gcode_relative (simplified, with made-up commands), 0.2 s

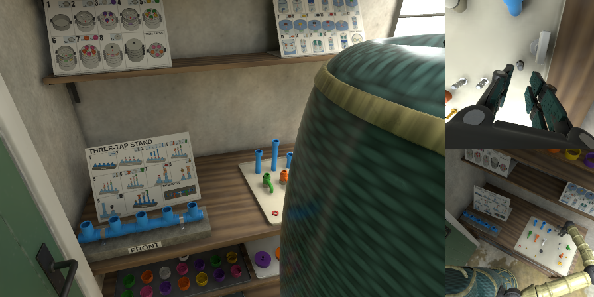R 759 -526 84, 0 0 -100, 93 -37 0, 32. Base. Camera -90 328 722, 81 -34 -48, -41 -91 -4

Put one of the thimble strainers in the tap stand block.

G91 G1 X-5.2 Y2.7 Z-5.9 A0.0 B0.0 C-8.8 S31.8
